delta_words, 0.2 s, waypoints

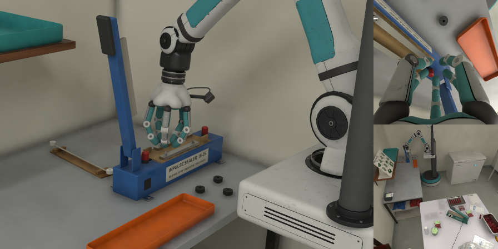R -25 563 1475, -7 99 -10, -68 -12 -73, 34, tips 0 -25 147, 24 -7 147, 14 20 146, -15 21 147, -24 -8 147. Base. Camera 1498, 2 33 94, 100 -5 0

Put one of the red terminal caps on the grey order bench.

R left 44 away 7 tipnear 1 ccw 5 tipleft 2 close 1t500499500i500500500m500500501r500500500l500501500 B500500500
